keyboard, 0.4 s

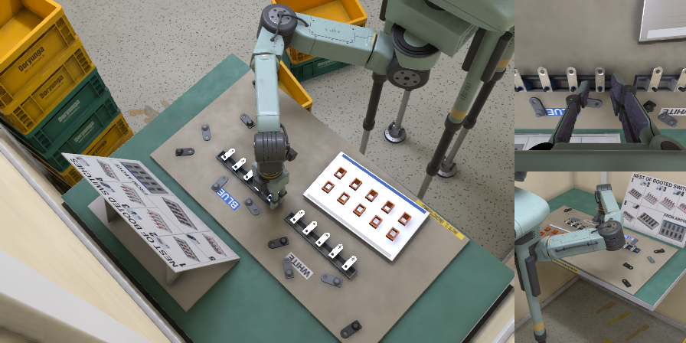R -70 1331 577, -5 100 -4, 69 0 -72, 36. Base. Camera 1376, -7 90 44, 100 8 0

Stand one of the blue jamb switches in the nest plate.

> f2
